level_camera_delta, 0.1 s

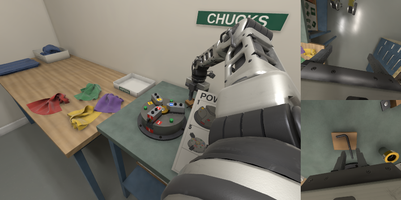R 236 439 614, 0 100 0, 59 0 -81, 31. L -366 51 -45, 0 100 0, -61 0 -80, 110. Base. Head -53 36. Camera 1358, 0 58 81, 100 0 0

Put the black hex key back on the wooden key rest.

R499503500 L500500500 B500500500 E500500
